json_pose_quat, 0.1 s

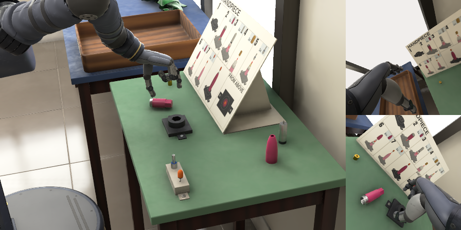R 454 -306 94, 11 -25 -96, 99 -8 13, 44, tips 15 6 124, 15 87 126, 6 44 74, -10 40 66, -22 39 60. L 508 -24 334, 0 0 -100, -100 0 0, 96, tips 15 12 123, 21 -106 124, 4 -106 125, -13 -107 122, -28 -104 102. Base. Camera -37 -1609 822, 31 80 -51, 92 -39 -6
{"right": {"position": [0.454, -0.306, 0.094], "rotation": [0.129, 0.733, 0.667, -0.043], "gripper": 0.044, "thumb": [0.015, 0.006, 0.124], "index": [0.015, 0.087, 0.126], "middle": [0.006, 0.044, 0.074], "ring": [-0.010, 0.040, 0.066], "little": [-0.022, 0.039, 0.060]}, "left": {"position": [0.508, -0.024, 0.334], "rotation": [0.000, -0.707, 0.707, 0.000], "gripper": 0.096, "thumb": [0.015, 0.012, 0.123], "index": [0.021, -0.106, 0.124], "middle": [0.004, -0.106, 0.125], "ring": [-0.013, -0.107, 0.122], "little": [-0.028, -0.104, 0.102]}, "base": [0.000, 0.000, 0.000]}

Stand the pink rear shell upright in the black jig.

{"right": {"position": [0.453, -0.292, 0.092], "rotation": [0.152, 0.675, 0.720, -0.047], "gripper": 0.045, "thumb": [0.015, 0.006, 0.125], "ring": [-0.010, 0.040, 0.067], "little": [-0.022, 0.039, 0.059]}, "left": {"position": [0.508, -0.023, 0.334]}}
